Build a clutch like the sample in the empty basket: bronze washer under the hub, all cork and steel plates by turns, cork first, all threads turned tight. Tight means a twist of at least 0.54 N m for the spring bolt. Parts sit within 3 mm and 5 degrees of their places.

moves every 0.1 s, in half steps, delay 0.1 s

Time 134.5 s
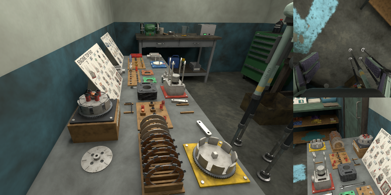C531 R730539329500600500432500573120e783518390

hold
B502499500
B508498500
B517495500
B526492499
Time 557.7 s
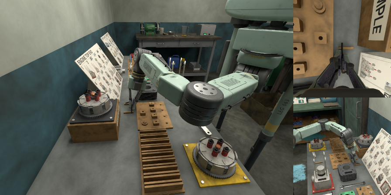C531 R481600400478596484404476486005e534550329

hold
hold
R500502500500500500510
R500502500500500500508
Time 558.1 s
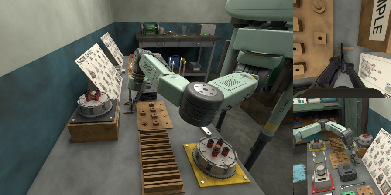C531 R481600400478596484404476487005e535551329

hold
hold
hold
hold
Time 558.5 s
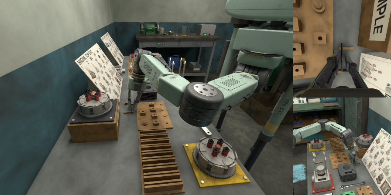C531 R481601400478596484404476487016e535551329

R501494502
R504486502
R507470505
R509454508e500470503
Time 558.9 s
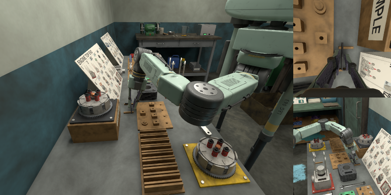C531 R482599400478596484404476487014e534550329

R515436511e502440506
R519420513e512402508
R520410514e518394511
R520414514e513426512
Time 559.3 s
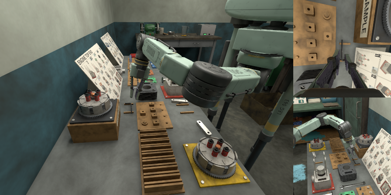C531 R485583403477596484404475487014e535537330

R518426511e507452515
R513440510e505468512
R511460506
R505482503
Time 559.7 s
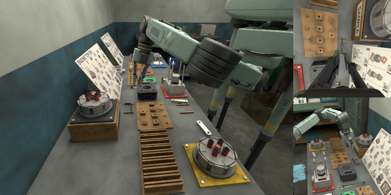C531 R488568405478596484404475487014e538525333

hold
hold
hold
hold
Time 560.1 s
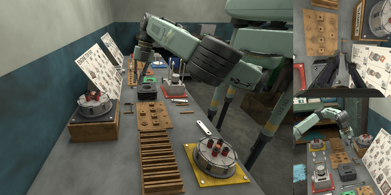C531 R489567405478596484404476486014e538524333

hold
hold
hold
hold
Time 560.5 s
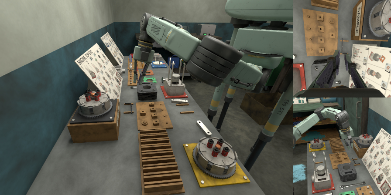C531 R489567405478596484404476486014e538524333

done
